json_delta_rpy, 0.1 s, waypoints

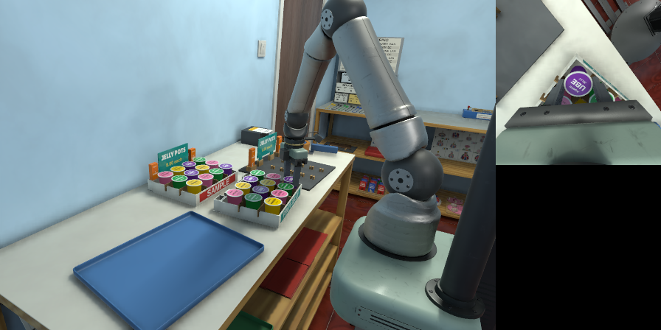R 397 -257 828, 0 0 -100, -77 64 0, 53. Base. Camera 49 720 1262, 44 -83 -35, -87 -48 4

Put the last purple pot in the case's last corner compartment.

{"arm": {"position": {"x": 0.0, "y": 0.0, "z": -1.0}, "rotation": {"roll": 0.1, "pitch": 0.0, "yaw": 0.0}, "grip": 0.68}, "base": {"forward": 0.0, "left": -0.7, "turn_left": 0.0}}
